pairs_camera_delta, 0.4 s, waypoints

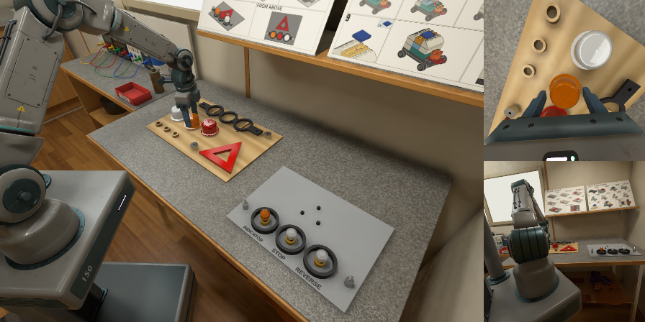R -191 -164 964, 5 74 67, 16 -67 73, 72. Base. Camera 1355, -5 -73 -68

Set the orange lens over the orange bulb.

position x=+0 y=+8 z=+8 rotation rx=+0.1 ry=+0.0 rz=+0.0 | base forward=+0 left=+0 turn_left=+0.0
